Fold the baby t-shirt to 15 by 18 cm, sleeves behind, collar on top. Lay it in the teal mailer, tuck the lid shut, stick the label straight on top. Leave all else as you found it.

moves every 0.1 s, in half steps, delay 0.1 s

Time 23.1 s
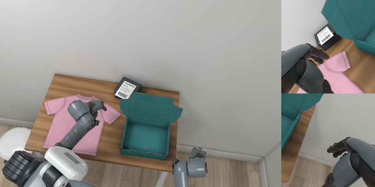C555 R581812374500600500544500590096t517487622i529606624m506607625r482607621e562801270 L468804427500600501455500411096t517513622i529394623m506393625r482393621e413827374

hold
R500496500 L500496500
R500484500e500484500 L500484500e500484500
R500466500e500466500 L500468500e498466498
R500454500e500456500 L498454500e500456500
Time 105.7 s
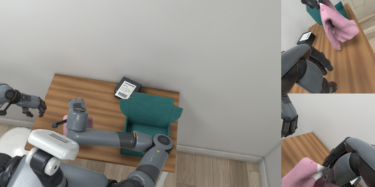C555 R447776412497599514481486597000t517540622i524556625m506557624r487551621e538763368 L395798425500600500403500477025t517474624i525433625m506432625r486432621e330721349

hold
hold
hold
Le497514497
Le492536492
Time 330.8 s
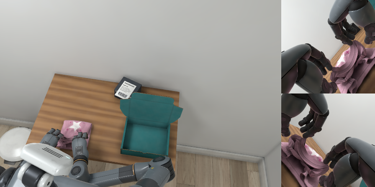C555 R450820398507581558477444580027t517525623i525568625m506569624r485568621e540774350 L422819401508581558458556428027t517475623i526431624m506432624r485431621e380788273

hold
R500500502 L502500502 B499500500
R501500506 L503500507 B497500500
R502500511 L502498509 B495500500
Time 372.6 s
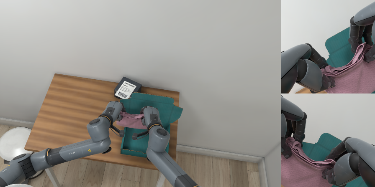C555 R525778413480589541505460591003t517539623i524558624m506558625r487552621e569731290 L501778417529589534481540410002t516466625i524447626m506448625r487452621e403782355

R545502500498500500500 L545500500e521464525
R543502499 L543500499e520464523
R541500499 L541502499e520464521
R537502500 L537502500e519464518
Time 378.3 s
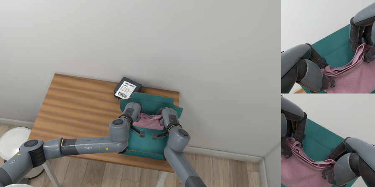C555 R543782415480589540505460592003t517539623i524558624m506558625r487552621e569730289 L519781419529589534481540410002t516466625i524447626m506448625r487452621e413769362

R501518515 L501516515
R501518516 L501518515
R501520515 L501520515500500498500
R501522513502502500500 L501522515
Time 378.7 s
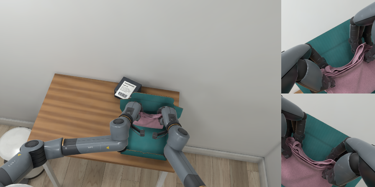C555 R543786419480589541505459591003t517539623i524558624m506558625r487552621e568733292 L519785423529589534481541411002t516466625i524447626m506448625r487452621e414769361

R503522513 L501522513
R502524511 L500522508
R500524508 L501526506
R499526506 L501528506
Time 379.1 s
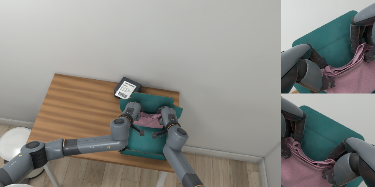C555 R544790421480589541506459591003t517539623i524558624m506558625r487552621e568738294 L520789425530589535482541411002t516466625i524447626m506448625r487452621e414770360

R501528506 L499528506
R501528506498500500500 L499528506
R501530504 L499528506
R499526504 L499528504498500500500e502500500
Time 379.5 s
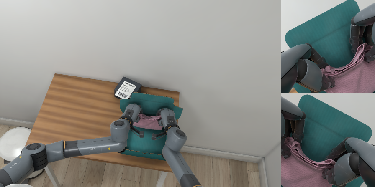C555 R544797423480589541505459591003t517539623i524558624m506558625r487552621e567743295 L520796427530589535482541411002t516466625i524447626m506448625r487452621e415772359

R500526502 L500526502
R500522500498500500500 L500522500498500502500
R500520498 L500520498
R499518496 L499518496
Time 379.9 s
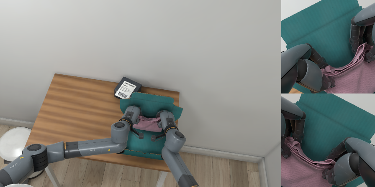C555 R544802423480589540505460592003t517539623i524558624m506558625r487552621e566747296 L520801427529590534482540410002t516466625i524447626m506448625r487452621e415772359

R499518494498500500500 L498518491498500500500
R498516489 L498516489
R499514487498500502500 L498514489
R499514487 L499514487498500500500
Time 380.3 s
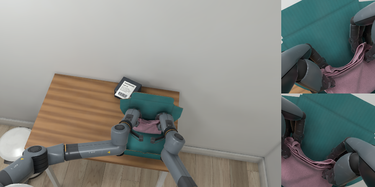C555 R543806422480590539505461592003t517539623i524558624m506558625r487552621e565749296 L519805426529590533482539410002t516466625i524447626m506448625r487452621e415774357

R499512487 L497512485
R497510485498500500500 L497510485498500502500
R498508483 L497510485
R497508485 L499508484
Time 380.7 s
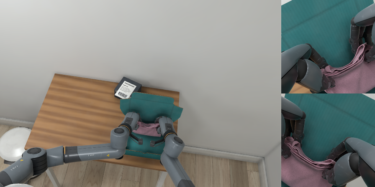C555 R543809419480590538505463593003t517539623i524558624m506558625r487552621e566751294 L519808423529590532482538409002t516466625i524447626m506448625r487452621e414776356

R497508485 L499506485498500500500
R499506487 L499506487
R499504487498500500500 L496504489
hold
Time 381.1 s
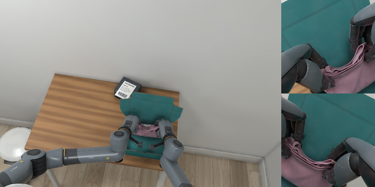C555 R543811416480590538505463593003t517539623i524558624m506558625r487552621e566752291 L519810419529591531482537409002t516466625i524447625m506448625r487452621e413778355

hold
hold
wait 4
R500500500
hold
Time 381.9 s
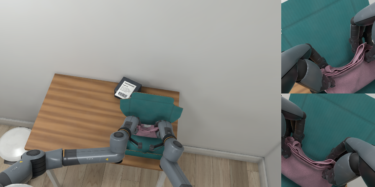C555 R542811415480591537505463593003t517539623i524558624m506558625r487552621e567751290 L519810419529591531482537409002t516466625i524447625m506448625r487452621e413778355

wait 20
R499504496 L499504496
R500508492 L500508492
R498512489 L498512489
R498512489 L499512487
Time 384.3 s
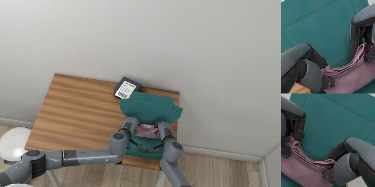C555 R542813414480591537505464593003t517539623i524558624m506558625r487552621e567752290 L518811418529591531482537409002t516466625i524447625m506448625r487452621e413779355

R499512487502500500500 L498514489
R499514487 L499514487
R499516487 L497514485502500500500
R499514487 L497514485
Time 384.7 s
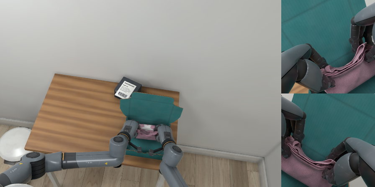C555 R542816411480590538505463593003t517539623i524558624m506558625r487552621e566756287 L518814415529591531482537409002t516466625i524447625m506448625r487452621e412781354

R499514485502500500500 L499514487e494504499
R499512487 L499512487e494502501
R499514487502500500500 L499512487502500498500
R499512487 L499512487
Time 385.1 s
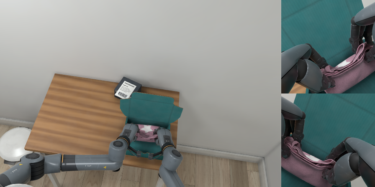C555 R542819408479590539505461592003t517539623i524558624m506558625r487552621e565761283 L518818412529590532482539410002t516466625i524447625m506448625r487452621e411782353

R499512487502500498500 L499512487502500500500
R498510489 L499510487502502500500
R498510489502500500500 L498508491
R498506491 L497508493502500500500
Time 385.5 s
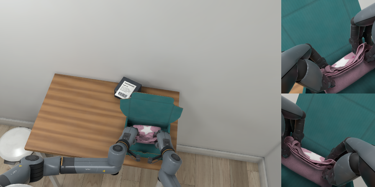C555 R542821406480589540505460592003t517539623i524558624m506558625r487552621e565763280 L517820409530589534481540410002t516466625i524447626m506448625r487452621e410784352

R497506493502500500500 L500506492
R499504494 L499504494502500500500
hold
hold
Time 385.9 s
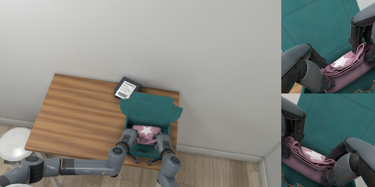C555 R541822404480589541505459591003t517539623i524558624m506558625r487552621e564766278 L517821408529589535481541411002t516466625i524447626m506448625r487452621e410784351

hold
hold
R500500500
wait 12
R500496500502500498500t504524489i499484494 L500496498500500498500t505466486i499518492m500510495
R498492498t502515493i499491496m500496497r500505500 L498492498502500498500t503477491i499509495m500503497r499494501
R498492498502500500500t501497499i500504499m500506499r499510500 L498492498t501498498i501492500m500489500r499487501
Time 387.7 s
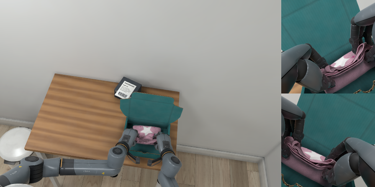C555 R541822404480589542505458591003t517539623i524558625m506558625r487552621e564766278 L517821408530589535482542411002t516466625i524447625m506447626r487452621e409785351

R500490498502500500500t500484501i501513500m500512500r498521501 L499490496502500500500t501513499i502482499m500482499r498478501
R499490496t500481501i501515500m500514500r499516500 L501490496t501516500i502484500
R500490492502500498500t500483502i501512501r499511499 L499490494502500500500t501516500i501485499m500488499r499491499
R498490489t500493500i500505500m500504500 L498488489t500506500i501494500m500495500r499494499
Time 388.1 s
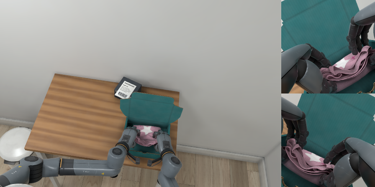C555 R541820403480588543505457590030t517524623i526571624m506571624r485571622e564766276 L517819407530588537482543412030t517477624i526431625m506430625r485431622e409785351

R496488489t500499500i500501500 L499488487t500501500
R499488487502500500500i500499500 L499488487502500498500i500501500
R497490485 L497490485r500499500
R498488483 L498488483
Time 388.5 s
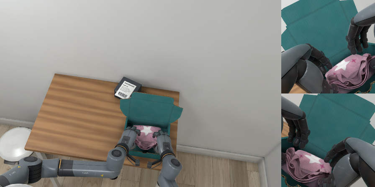C555 R541817401480587544505456590036t517520623i526573624m506573624r485573621e564766273 L517816405530587538482544412036t517480624i526427625m506427625r485427621e408785351

R498486483 L497486485
R497488485 L497486485
R497488485498500500500 L499488485498500502500
R499488485496500501500 L499488485496500501500e499496504
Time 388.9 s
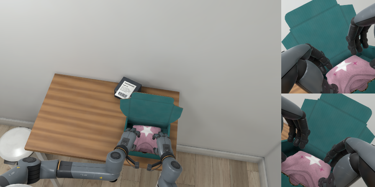C555 R540814397481588544505456590036t517520623i526573625m506573624r485573621e566763269 L516813401530588537481544412036t517480624i526427625m506427625r485427621e407786350

R497486485496500501500 L499486485496500501500
R497484485496500501500 L497486485496500501500
R497486485494500501500 L497486485494500501500
R498492491 L498490491
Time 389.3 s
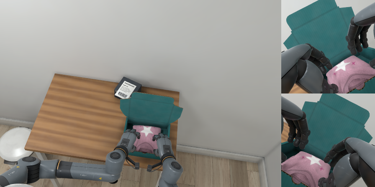C555 R540812394480589541505459591036t517520623i526573625m506573624r485573621e567758268 L516811398530589535481541411036t517480624i526427625m506427625r485427621e407785351

R500496498
hold
hold
R499496504496498499500 L499496504496500501500
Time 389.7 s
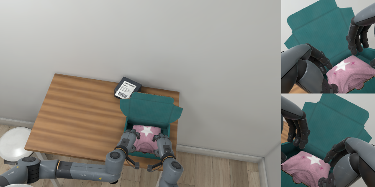C555 R540811393480589540505460592036t517520623i526573625m506573624r485573621e568755268 L516810397529590533481540410036t517480624i526427625m506427625r485427621e407786351

R500490508492498498500 L498492508493500505500
R501486513489498495500 L499488512490500506500
R503486513487500495500e510436539 L499486514488500508500
R507484514487500495500e506438538 L497484514488502508500
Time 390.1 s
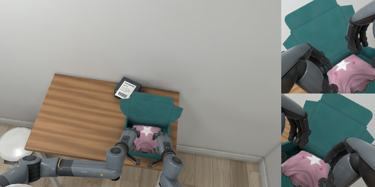C555 R540809395482593533503467594036t517520623i526573625m506573624r485573621e570745274 L516808399525593527480532408036t517480624i526427625m506427625r485427621e409784352

R509482514485500495500 L497484514488502510500
R507480514483498494500 L497482516486502509500
R507480514483498494500 L497482516486502509500
R506480518483500494500 L498480518486500509500
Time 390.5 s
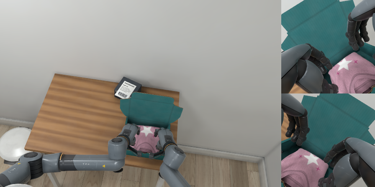C555 R542805398485596523502477597036t517520623i526573625m506573624r485573621e570735280 L515805402520596518477522405036t517480624i526427625m506427625r485427621e410781354

R506478518481500492500 L498480518483500511500
R506478518481498492500 L498480518483502511500
R506478518481498494500 L498480518483502511500
R506480518481500494500 L498480518483502511500
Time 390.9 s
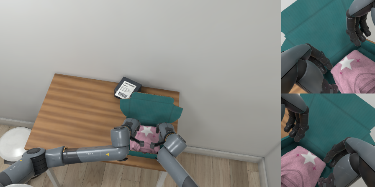C555 R545800401490599507500493600036t517521623i526573625m506573624r485573621e568726290 L514800406511599504474507404036t517480624i526427625m506427625r485427621e416774357

R506480518481500494500 L498480518485500511500
R506480518481498494500 L498482518485500511500
R507480516483498492500 L499482516486502509500
R507482516483500492500e484484535 L497484516486502509500
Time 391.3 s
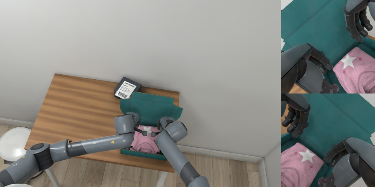C555 R546796405495600493499507600036t517521623i526573625m506573624r485573621e566724298 L513796409503600492474493404036t517480624i526427625m506427625r485427621e422767359

R505482515485500495500e484488535 L497484516486500509500e521464509
R505482515487498495500 L499484514488500508500
R506486511487498495500 L499486512490502506500
R504488509489500495500 L498490510490500506500
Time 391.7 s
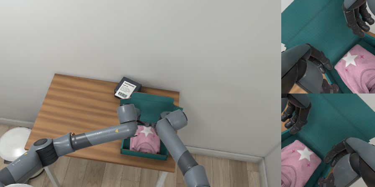C555 R547793407498599483499517599036t517521623i526573625m506573624r485573621e563722303 L513793412497599483474483405036t517480624i526427625m506427625r485427621e425762360

R502490509491500496500 L498490510490500506500
R501494504
R500498502498500500500 L500498502
hold
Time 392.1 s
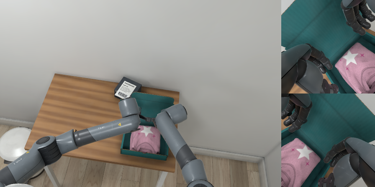C555 R548792408500597477499523597036t517521623i526573625m506573624r485573621e561722308 L513792413494597478474477406036t517480624i526427625m506427625r485427621e429757360

hold
R506496499503502505500t500502500i500498500m500498500r500498500 L492494500501498494500t500497500i500502500m500502500r500502500
R513492499504504511500t500504500m500499500 L484490501501496488500t500495500m500501500
R515490495505504515500t500501500m500498500 L479490502501496484500t500498500m500502500e453520516
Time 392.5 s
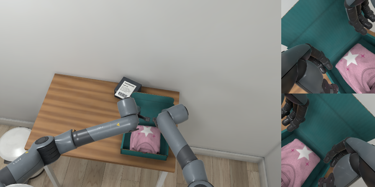C555 R549791408497598478499522598034t517521623i526572625m506572624r485572621e561722307 L512791413497598478474478406034t517478624i526428625m506428625r485428621e427758360

R515488495504504517500t500504500i500498500 L477488503501496484500e445514519
R519488496506504518500t500508498i500495499m500497499 L473488502500496482500e443514518
R523486497506506520500t500501500i500499500m500499500 L473488502498494479500e445522510
R524486495506506522500t500497500i500501500 L471486502499494477500
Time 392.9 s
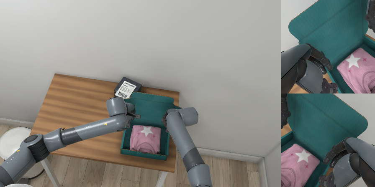C555 R553788408482597483500517599024t517528622i525568624m506570624r485571621e564722303 L506788414513597479475483405031t517477624i526429625m506429625r485429621e413764364

R526484495507506524500t500495501m500501501 L469484503501494476500
R526486495507506524500 L467484503501494476500
R526486495507506524500 L467484503502494474500
R526486493507506524500 L467486503502494474500
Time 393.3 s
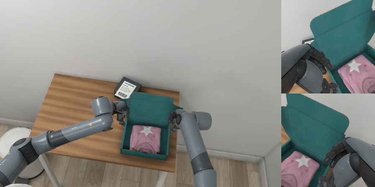C555 R557785407466593489502512599031t517523623i526570624m506571625r485571621e565724300 L501785415530593481476488404031t517477624i526429625m506429625r485429621e404770364

R528486494507508526500 L467486503499492475500
R528486496509508526500 L467484503499492475500
R526486495509506524500 L467484503502494474500
R524486493507506524500 L469486503501494476500
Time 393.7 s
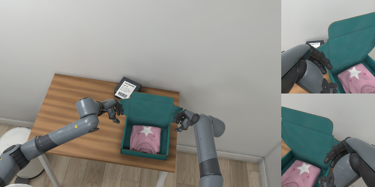C555 R563782406448585497505507600031t517523623i526570624m506571625r485571621e566726298 L494781415549586484480493402031t517477624i526429625m506429625r485429621e394778360

R524488493505506524500 L469486503501494476500
R524488495506506522500 L471488502501494478500
R521488496506506522500 L473490502501494478500
R519490496506504520500 L475490503500494480500
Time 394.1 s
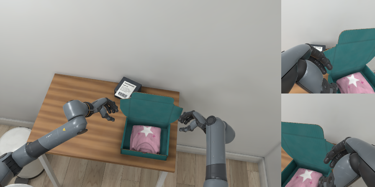C555 R567778405434575504509503600031t517523623i526570624m506571625r485571621e567730297 L488778416565575487484497401031t517477624i526429625m506429625r485429621e386784354

R517492496506504518500 L477490501500496482500
R515492497505504515500 L481490502501496484500e479512483
R513494497503504513500 L484494501501496488500
R507496497 L490496500500498492500
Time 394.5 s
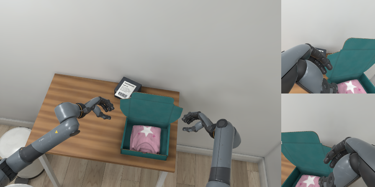C555 R571776405424565509512500599031t517523623i526570624m506571625r485571621e567733297 L483775417575565490487500401031t517477624i526429625m506429625r485429621e380789348

hold
hold
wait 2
R500500500 B501500500
B509500500
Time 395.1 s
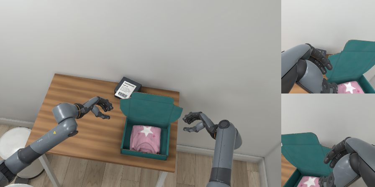C555 R571776404424564510513500599031t517523623i526570624m506571625r485571621e567733297 L483775417576564490487500401031t517477624i526429625m506429625r485429621e380790348

B524500500
B538500500
B545500501
B544500501
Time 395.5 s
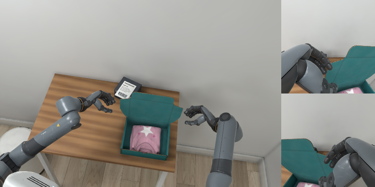C555 R575776419424564510513500599031t517523623i526570624m506571625r485571621e570733312 L486775431576564490487500401031t517477624i526429625m506429625r485429621e384790362

B536500501
B522500500
hold
hold
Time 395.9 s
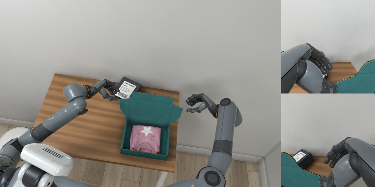C555 R578777431424564509512501599031t517523623i526570624m506571625r485571621e573733322 L489776443576564490487499401031t517477624i526429625m506429625r485429621e386790372

hold
hold
hold
hold
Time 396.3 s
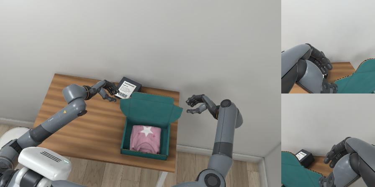C555 R578776429424564510513500599031t517523623i526570624m506571625r485571621e573733322 L489775441576564490487500401031t517477624i526429625m506429625r485429621e386790372

hold
hold
R496504499 L504504499
R491510502 L508510500
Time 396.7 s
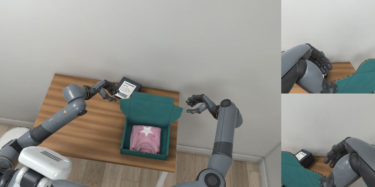C555 R577776429424564510513500599031t517523623i526570624m506571625r485571621e573733322 L489775441576564490487500401031t517477624i526429625m506429625r485429621e386790372

R487514501e501512494 L513514499e502502498
R487514501e502516492 L515514497e509504498
R485514501 L515514497
R484516501 L515516497
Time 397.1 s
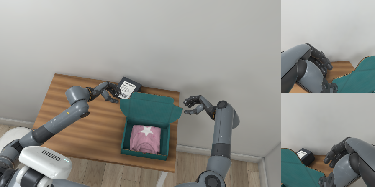C555 R574779429424564509512500599031t517523623i526570624m506571625r485571621e573736321 L492778440576564490487500401031t517477624i526429625m506429625r485429621e388791371

R484518501 L516518499
R483518502 L517520498
R483518502 L517518496
R482518500 L517518498
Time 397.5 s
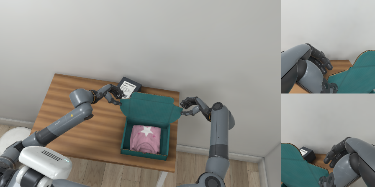C555 R571784430424564509512500599031t517523623i526570624m506571625r485571621e573737320 L496782440576564490487500401031t517477624i526429625m506429625r485429621e390792370

R485516501 L515516497
R485514501 L513514497
R487512501 L513514499
R490510500 L510510500
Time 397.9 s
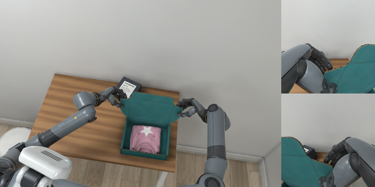C555 R568787430424564510513500599031t517523623i526570624m506571625r485571621e574738319 L499786440576564490487500401031t517477624i526429625m506429625r485429621e393793369

L504504499
hold
hold
R500500500 L500500500
Rt500503500i500498500m500497500r500498500 Lt500497500i500503500m500503500r500503500
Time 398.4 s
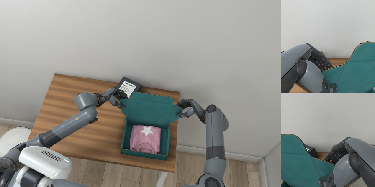C555 R567788430424564509512500599031t517523623i526570624m506571625r485571621e574738319 L500787440576564490487500401031t517477624i526429625m506429625r485429621e393793369

Rt500505500i500496500m500494500r500496500 Lt500495500i500505500m500505500r500505500
Rr500496500 Lm500505500r500505500
Rt500504500i500496500m500494499r500496500 Lt500495500i500505500m500505500r500505500
Rt500503500i500496500m500494499r500496500 Lt500496500i500505500m500505500r500505500
Rt500503500i500496500m500495500r500496500 Lt500496500i500505500m500505500r500505500
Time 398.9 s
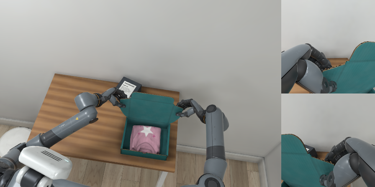C555 R567788430424564510512500599020t517528623i525565624m506564624r486567621e574738319 L500787440576564490487500401020t517471624i525435625m506435625r486435621e393793369

Rt500503500i500496500m500496500r500496500 Lt500495500i500505500m500505500r500505500
Rt500504500i500496500m500496500r500496500 Lt500495500i500505500m500505500r500505500
Rt500504500i500496500m500495500r500496500 Lt500495500i500505500m500505500r500505500
Rt500504500i500496500r500496500 Lt500495500i499505500m500505500r500505500
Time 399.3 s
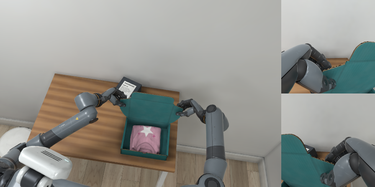C555 R567788430424564510512500599011t517532623i525561624m506558624r486562621e574738319 L500787440576564490487500401008t517466624i525441625m506442625r486441621e393793369

Rt500504500i500496500m500495500r500496500 Lt499495500i499506500m500506500r500505500
Rt500504500i500496500m500495500r500496500 Lt499495500i500505500m500505500r500505500
Rt500504500i500495500m500501500r500496500 Lt500497499i500502499m500501499r501506500
Rt500499500i500495500m500502500r500496500 Lt501492497i500503498m500501498r500502499
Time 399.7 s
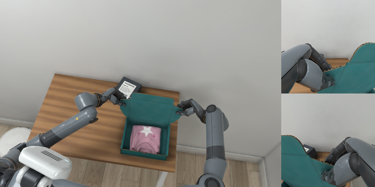C555 R567788430424564510512500599003t517536624i524556625m506554625r486557621e574738319 L500786440576564490487500401000t517463624i524446625m506446625r487446621e393793369

Rt500502499i500499499m500498499r501493500 Lt502487495i500505497m500502498r500503499
Rt500507498i500498499m500495499r501493500 Lt502485494i500506497r500503499
Rt501512496i500496497m500494498 Lt502486495m500504499r500502499
Rt501513496i500495498r500498499 Li499507498r500503499
